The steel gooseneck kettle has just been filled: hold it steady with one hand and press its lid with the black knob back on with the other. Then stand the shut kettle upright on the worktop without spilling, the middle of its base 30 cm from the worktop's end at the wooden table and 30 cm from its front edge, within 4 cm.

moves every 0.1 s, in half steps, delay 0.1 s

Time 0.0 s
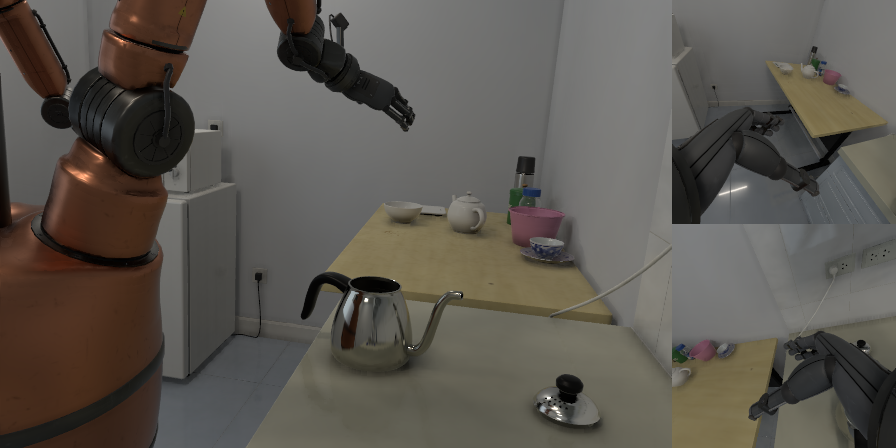C512 R524498502525542587589524462080t513490603i518589604m503590605r489590602e467430414 L410532545582552477481488403081t513510603i518411604m503411605r489410602e346445490

hold
R500502500 L500502500
R500510500e500512500 L500512500e500512500
R500522500e499524498 L500524500e499524498
R499534498e499536498 L499534498e499534498
R499542498e501540502 L499540498e500540500
R500550500e505542507 L500550500e502546506
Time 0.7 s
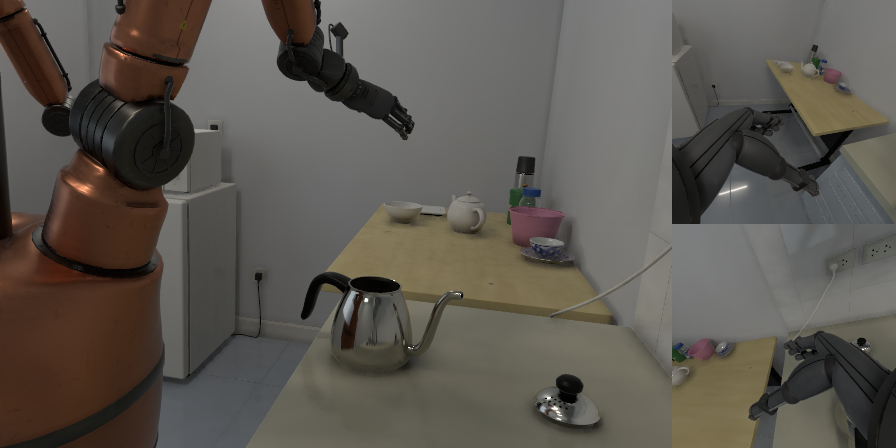C512 R524503502525542587589524462080t513490603i518589604m503590605r489590602e467434414 L410537545582552477481488403081t513510603i518411604m503411605r489410602e346450490

R500550500e505542507 L500550500e503546507
R500544500e501540502 L500544500e501542502
R499540498e500540500 L500540500e500540500
R499536498e499540498 L499536498e499538498
R500538500e500540500 L500538500e499540498
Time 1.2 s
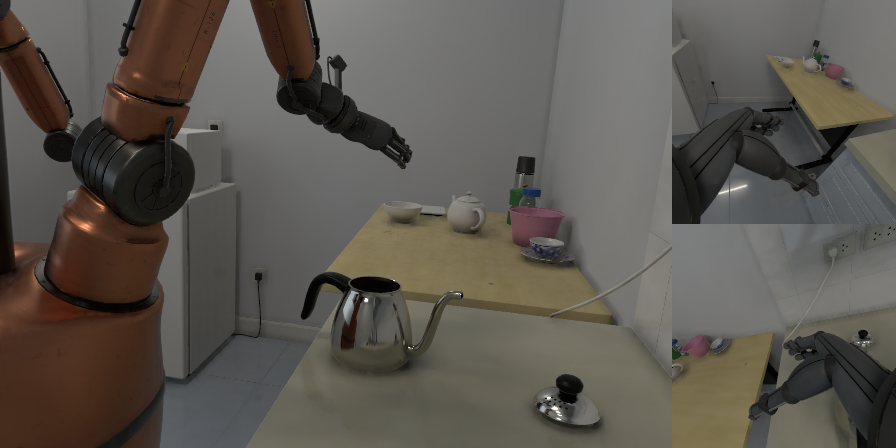C512 R524516502525542587589524462080t513490603i518589604m503590605r489590602e468446415 L410550545582552477481488403081t513510603i518411604m503411605r489410602e346462491

R500538500e500540500 L500538500e499540498
R500540500e500540500 L500540500e500540500
R500540500e500540500 L500540500e500540500
R500538500e499540498 L500538500e499540498
R500540500e500542500 L500540500e500540500
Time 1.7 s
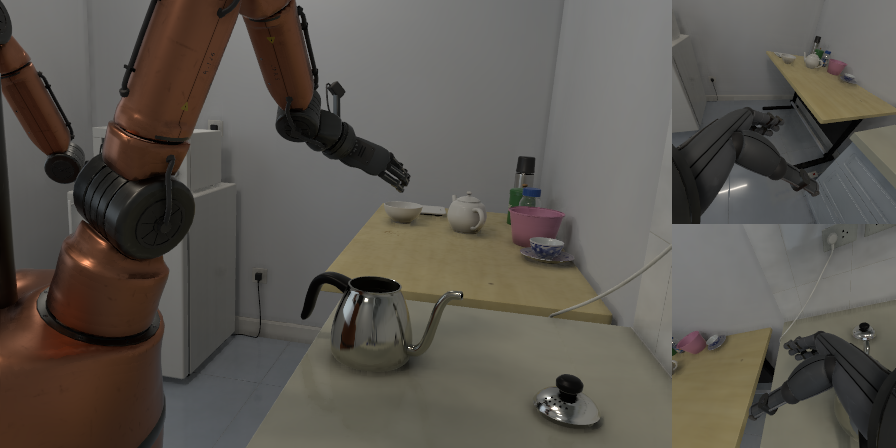C512 R524527502525542587589524462080t513490603i518589604m503590605r489590602e468457415 L410561545582552477481488403081t513510603i518411604m503411605r489410602e346473491

R499540498e500542500 L499540498e500540500
R499542498e500540500 L499540498e500540500
R500540500e500540500 L500538500e499540498
R500538500e499542498 L500538500e499540498
R500538500e499542498 L498538501e499540498
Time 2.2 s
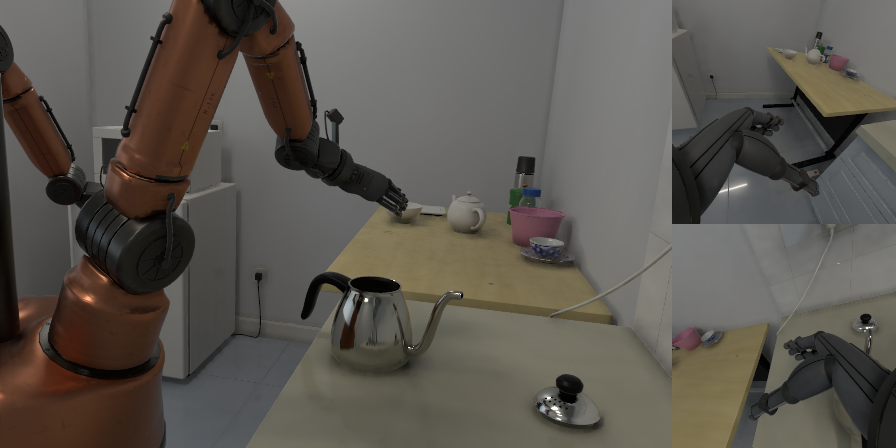C512 R524538502525542587589524462080t513490603i518589604m503590605r489590602e468468415 L410572545582552477481488403081t513510603i518411604m503411605r489410602e346484491

R500534500e497540497 L500534500e499538496
R500524500e493536494 L500524500e497530493
R499512498e496520495 L500512500e498518494
R499502498 L499504498
hold
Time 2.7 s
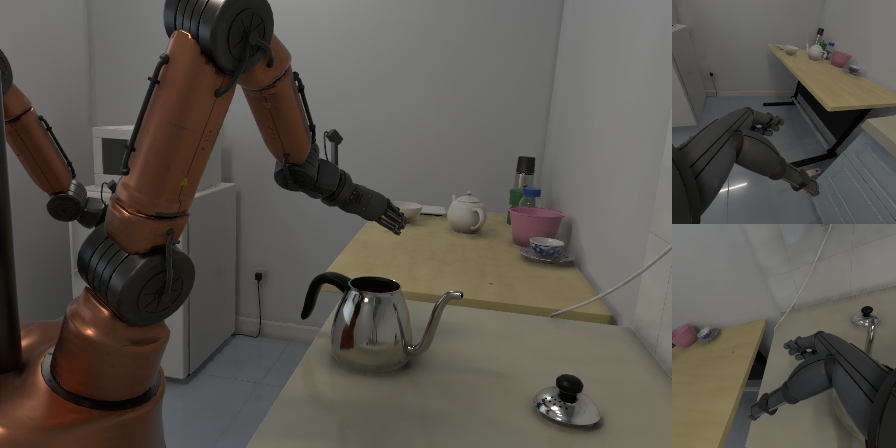C512 R524545502525542587589524462080t513490603i518589604m503590605r489590602e467478413 L410579545582552477481488403081t513510603i518411604m503411605r489410602e346493489

hold
hold
hold
R500500500 Lt504498501i500498499
Lt528480501i501489495m500493499r500498499
Lt548454491i503481490m500482495r499490496
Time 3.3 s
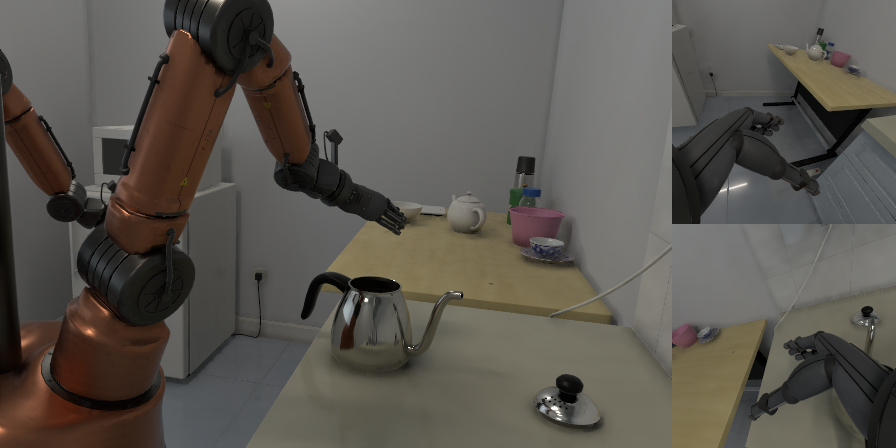C512 R524545502525542587589524462080t513490603i518589604m503590605r489590602e467477414 L410579545582552477481488403081t515509604i518411604m503410605r489410602e346492490

Lt546431474i504472480m500472490r497480490
Lt516423461m500473487r497477486
Lt490440465i502486487m500481488r497479484
Li501494493r498487489
Lt487487493i501499498
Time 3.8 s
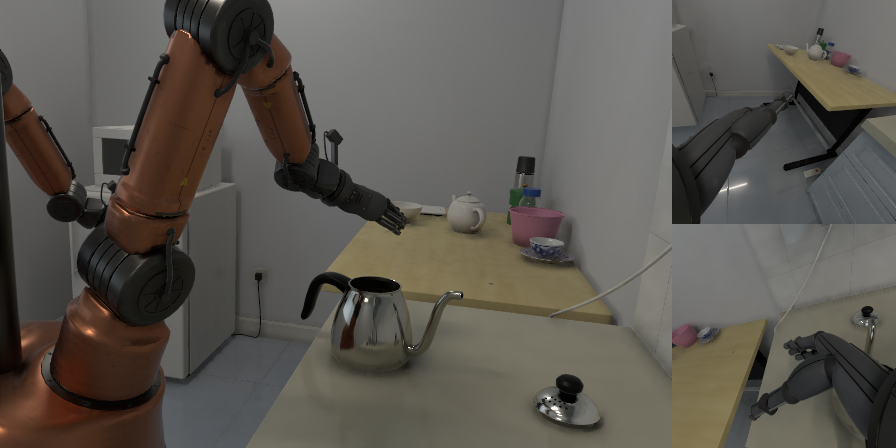C512 R524545502525542587589524462080t513490603i518589604m503590605r489590602e467477414 L410579545582552477481488403028t558421567i521384587m503377592r486383586e346493490

Lt495497500i500512507m501507505r500501501
Lt501502502i498532509m501527511r501517511
Lt501503503i498542503m501544507r503537512
Li498534495m500543498r503545505
Lt504503502m500527494r502536496
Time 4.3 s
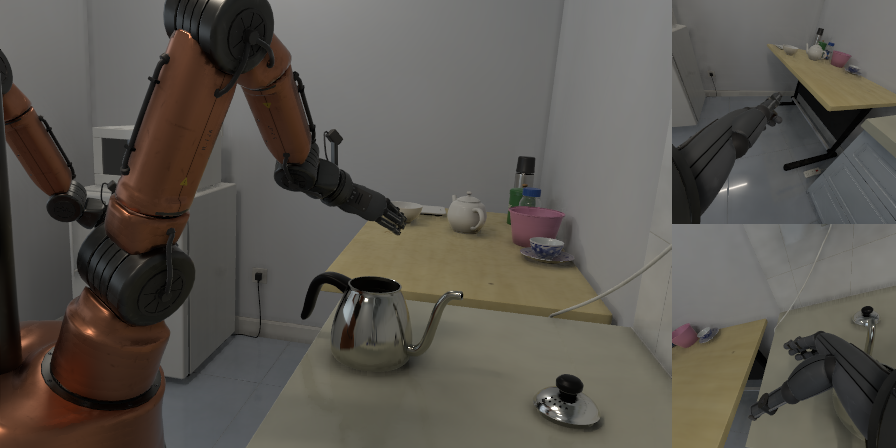C512 R524545502525542587589524462080t513490603i518589604m503590605r489590602e467477414 L410579545582552477481488403000t550417566i520420595m504409600r487405595e346493490

Lt504503501r501520494
Li500503498m500505498
Lr500504498
R504500494497498499500t500505501i500495501m500495500r500495500 L505498496r500502499
R511502485495496498500 L512498491501500497500
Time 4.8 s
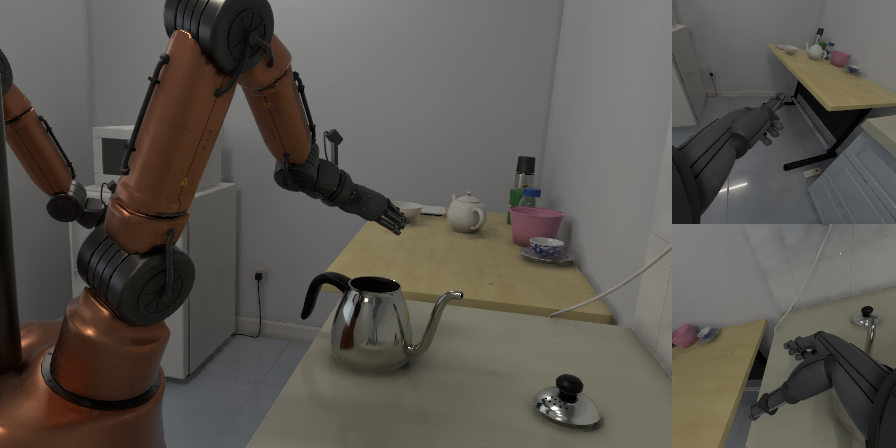C512 R524545502525542587589524462080t513490603i518589604m503590605r489590602e467477414 L410579545582552477481488403000t554420567i519432589m504429594r489434589e346493490

R525502469488494496500t500504501i500494501m500495500r500495500 L525496482500500496500
R540504453480488493500t500502500i500499500m500499500r500496500 L543494471502500493500
R552506440475484490500t500509501i500496501m500498500 L558492461503498490500
R558508433473484491500t500503500i500499500m500497500 L567492456503498490500
R559506431472484489500t500508501i500495500 L571490452502498489500
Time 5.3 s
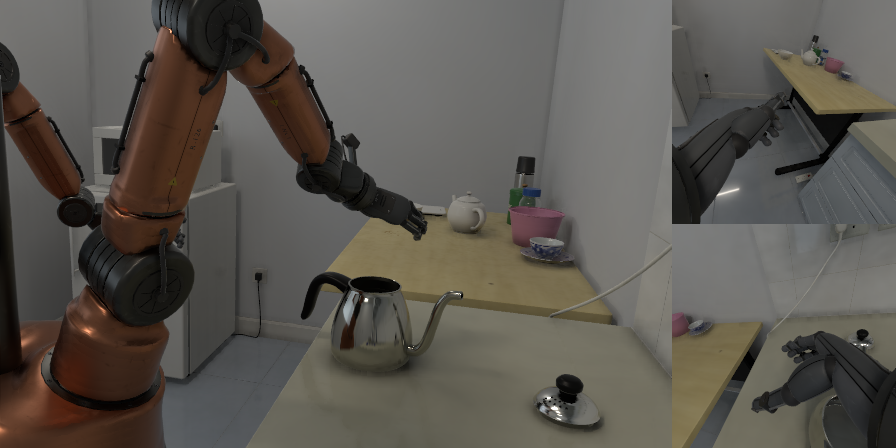C512 R533547491520555581594513469072t513498605i518582606m503584605r490583602e465477409 L421578537585548479481491402000t554420567i519432589m504429593r489434589e349492489

R559506429470482488500t500498500i500501500m500499500 L573490451504498488500
R559508429470482490500i500501500m500499500 L573490451504498488500e554498497
R561508430470482490500t500496499 L573490451502500489500
R561508430470482488500 L573490451502500489500
R559508431472482487500 L573492451504498488500
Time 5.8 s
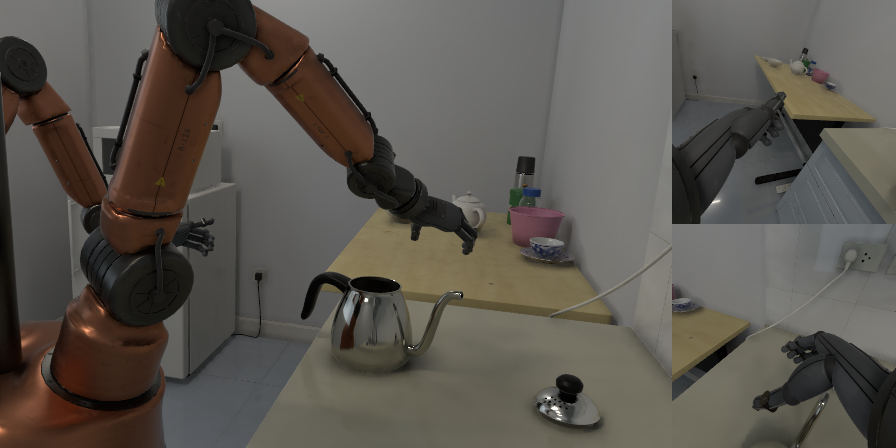C512 R550550471514574566599496484071t513498605i518581606m503582605r490582602e465477406 L441575524590538481481495402000t554420567i519432589m504429593r489434589e361491489

R557508431472482489500 L571490452504498488500
R557508431472484489500 L571490452502498489500
R559508431472484489500 L570490452502498489500e563510487
R559510431470484488500 L570492452504498488500e565512486
R557514431470484488500 L573490451504498488500e565514484
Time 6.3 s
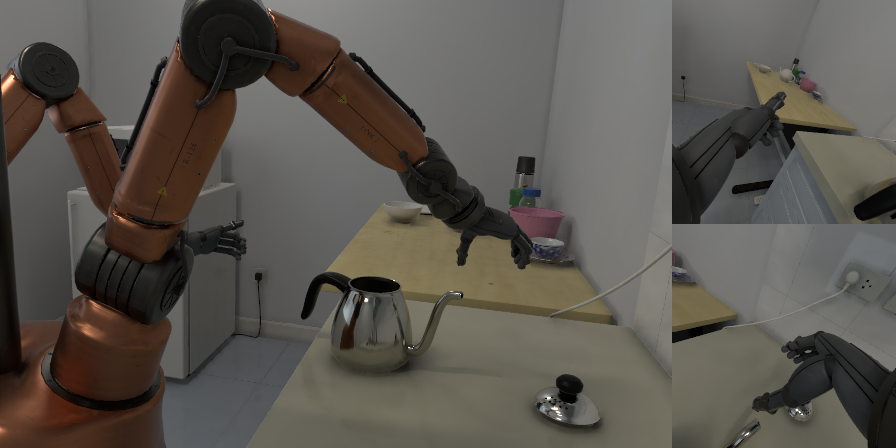C512 R566552452514587547598483503072t513497604i518581606m503581605r490582602e472482400 L461572511594529484483500401000t554420567i519432589m504429593r489434589e377493487

R554520435470482488500 L574490453502498489500e562516483
R550534440470482490500 L573490451502500489500e561518479
R544550447470484490500 L573490451504500488500e560520477
R537562456472484489500 L570490454504498488500e555522477
R533564462474484488500 L564492459502498489500e549522477
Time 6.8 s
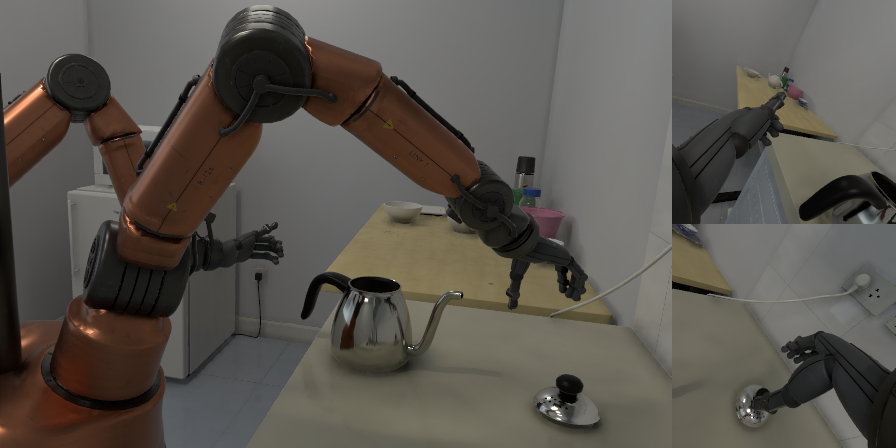C512 R579562435518596523594477525072t513497604i518581606m503581605r490582602e483489393 L482569497597518485484505401000t554420567i519432589m504429593r489434589e394498482

R525556469477486490500 L551494466501500491500e540518481
R516538479483492494500 L534494476502500493500
R508520488490496497500 L519496488
R502508495
R501502497499500498500
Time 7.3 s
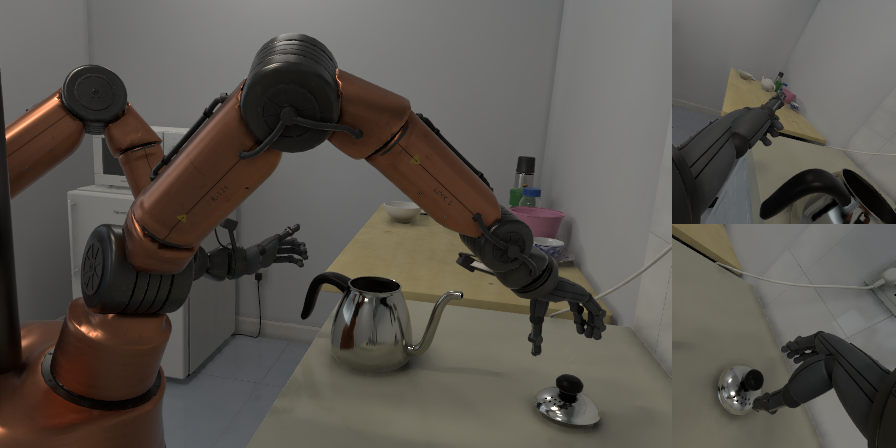C512 R585574428522597510590476537072t513497604i518581606m503581605r490582602e490496392 L492568491598512486485507401000t554420567i519432589m504429593r489434589e403502477

hold
hold
hold
R503504501499500503500t500506500i500497499m500495500r500496500 L505506496
R505510502497500508500i500491499r500490500 L512518491
R512520504494500513500t500506500m500495500r500495500 L522534485
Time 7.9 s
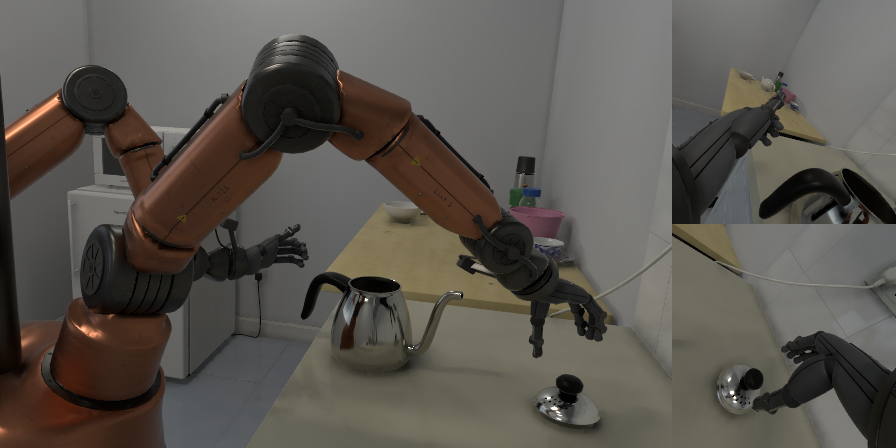C512 R585574428522597509590476537070t513498604i518581606m503581605r490582602e491496392 L492568490598512486485507401000t554420567i519432589m504429593r489434589e404502477

R517530504492500518500t500505500i500495500m500495500r500495500 L529546480
R519536506491500521500i500498500m500499500r500497500 L533546475
R519538506491500523500t500512500i500493500m500497500r500497500 L532540471
R515536505494500517500t500504500i500497500m500499500e534538504 L526526467
R510534503495500510500t500499500i500501500m500497500e526534495 L521514466
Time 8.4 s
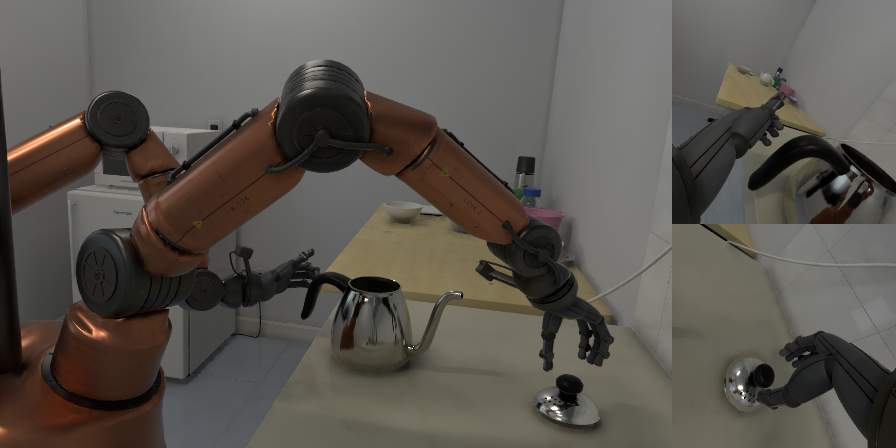C512 R589583429505600502592495539053t513507604i518571605m503575605r490573602e499502397 L500579485598512486485507401000t554420567i519432589m504429593r489434589e414512476

R504526500t500496500 L521506471
R500520500 L519504478
R500514500500500500500 L515502488
R500508500e503510492 L511500494
R500504500 L506500498
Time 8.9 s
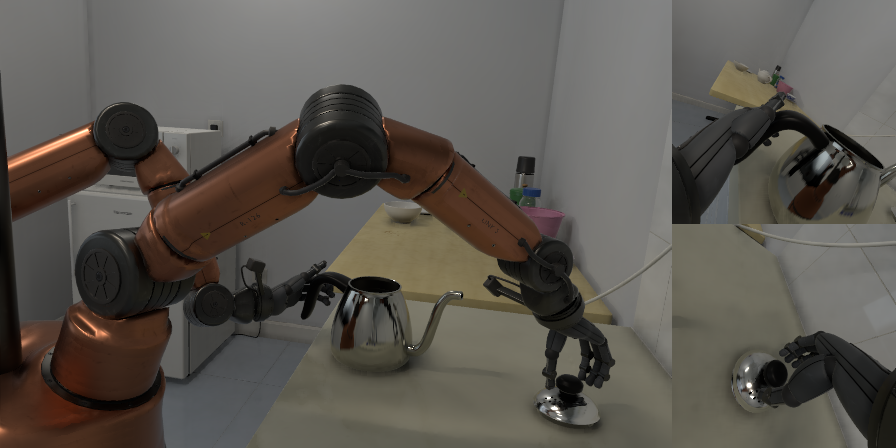C512 R590590430500600500592500539052t513507604i518572605m504572605r490572602e503508397 L505582478598513486486506401000t554420567i519432589m504429593r489434589e418516472

hold
hold
hold
Rt500512500i500487500m500488500r500488500 Li499521482m500523481r501521481
hold
Rt500512500i500488500m500488500r500488500 Li501517481m501519479r500512490
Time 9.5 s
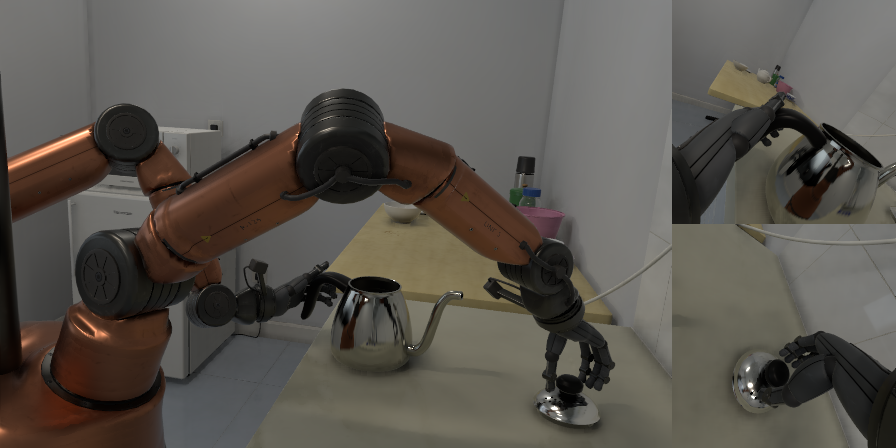C512 R590590430500600500592500539049t513508605i518570605m504570605r490571602e504509396 L506582478598513486485506401000t554420567i518437586m504434591r489439586e419516471

Rt500510500i500490500m500489500r500489500 Li502502498m501502498r500501499
Rt500499500i500499500m500499500r500494500 Lt499499500i501501499m500501498r500501498
Rt501513497i500494498m500497498 Lt497498499i500501498m500501498r500502498
Rt502527491i499488496m500494497 Li500502497m500502497r500502497
Rt503536485i499482494m500490496 Li500502496m500502496r500502497
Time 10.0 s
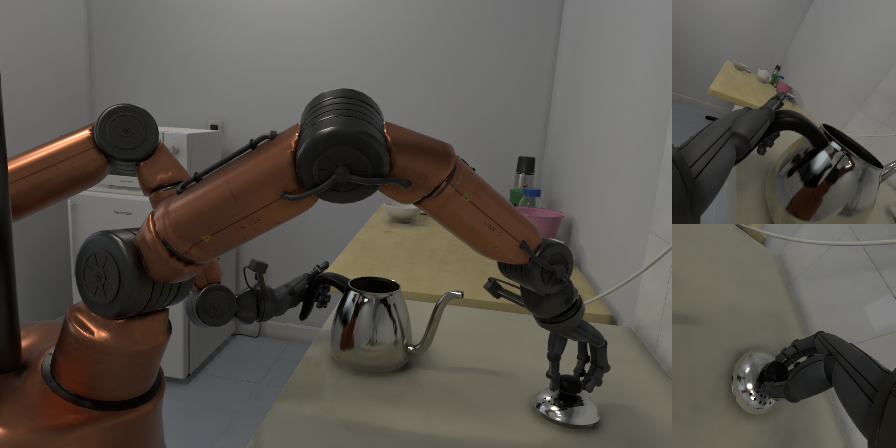C512 R590590430500600500592500539031t513516605i518559605m503560606r490555602e504509396 L506582478598513486485506401000t554419567i519453571m504452574r490454572e419516472

Rt503533486 Lt497499500i500502496m500502496r500502496
Rt503533486i499478493m501486495r500498500 Lt497499500
Rm501485495 Lm500501496r500502497
Lt497499499i500501497m500501497r500501497
Rr500494498 Lm500501497
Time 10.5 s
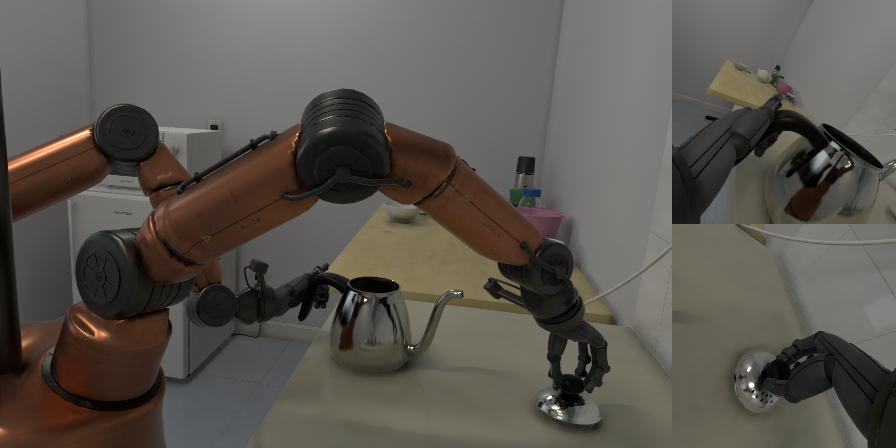C512 R590590430500600500592500539027t513520604i517560605m503561605r490555603e504509396 L506582478598513486485506401000t549417566i519455568m504455568r490456568e419516471

Lt498499499m500501497r500501498
Lt500500501i500501498r500501498
R498496501r501498499 Lt503501501
Lt505502501m500500498
Lt506503501r500500499
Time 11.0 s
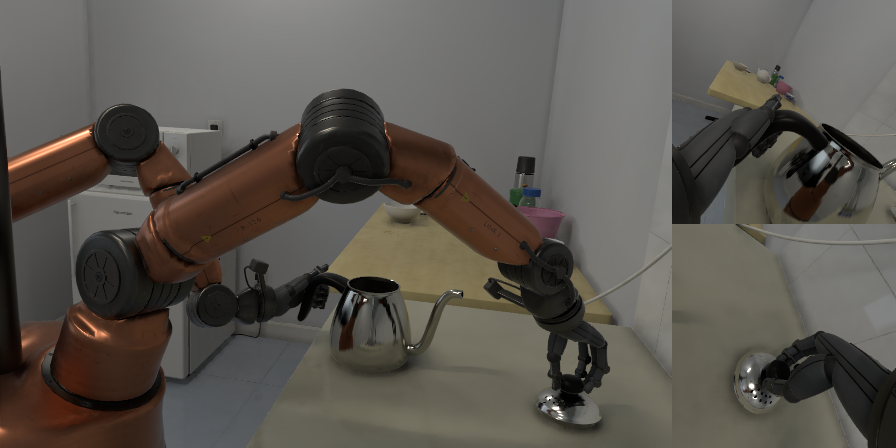C512 R590590430500600500592500539027t514520604i516559605m502560605r489552602e504509396 L506582478598513486485506401000t549417566i519456567m504456564r490457564e419516471

Rt501533486r500497499
hold
Lm500500499r500500499
R498490501
R498478501t500533486r500498500
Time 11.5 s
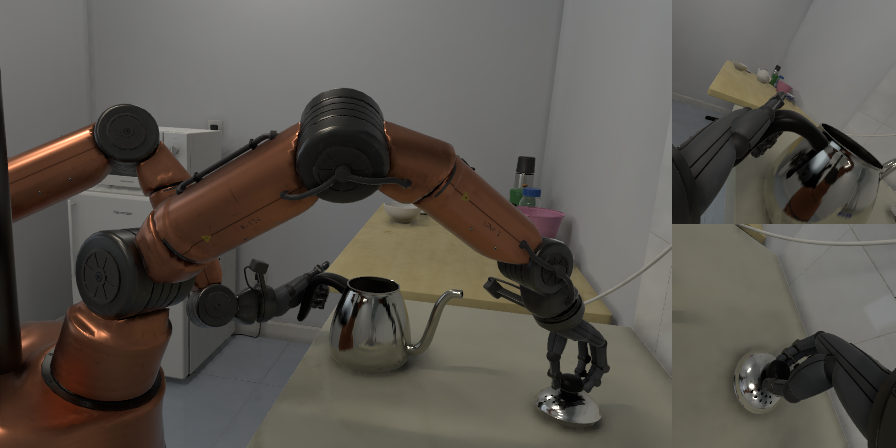C512 R590590430500600500592500539027t514520604i516559605m502560605r489552602e504509396 L506582478598512486485506401000t554420567i519457566m504456564r490457563e419516471

R494460502500498500500e487488488 Li500500499
R489442504
R479424508500498500500t500533486r501500500
R470414518500496500500
R462410523
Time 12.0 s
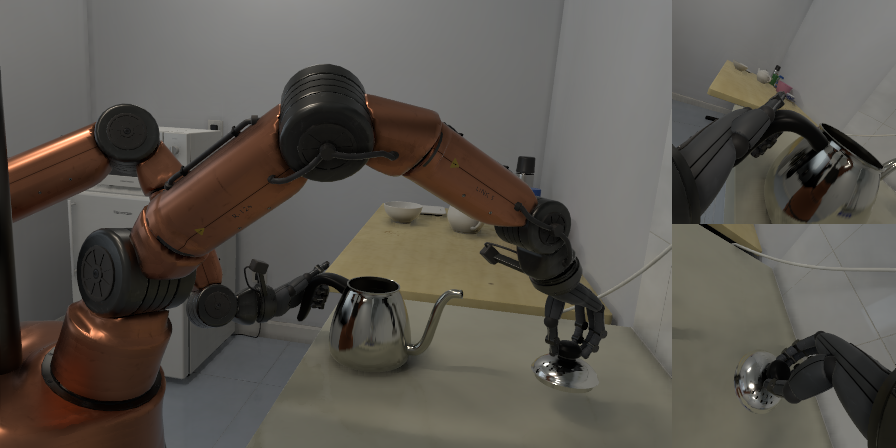C512 R587575431500600500592500540027t512520604i516559605m502561605r489553602e499503395 L506582478598512486485506401000t555420567i519457566m504456564r490457563e419516472

R456410525500496500500r500498499
R449416528i501479493r500496499
R445426529501498502500
R450448527501498502500 Lm500500501
R462468523500498500500r500499499 Lm500500499
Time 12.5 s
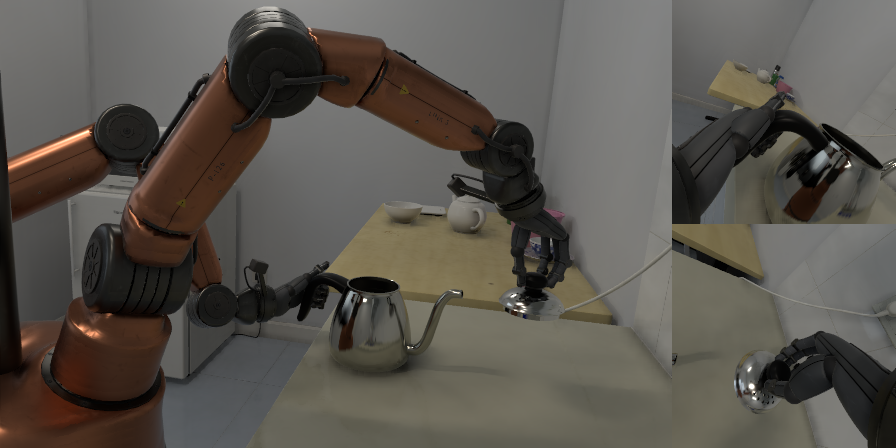C512 R574554439500600500590500543027t511519604i519558605m503561605r489553602e484488400 L506582478598512486485506401000t555420567i519457566m504456564r490457563e419516471

R467476519500498500500 Lm501500500
R467480519
R459482522501498502500t504534486i498481493m501485495r501496499e474488488 Lm500500499
R449484528e476496458 Lm499500500
R440482533500498500500
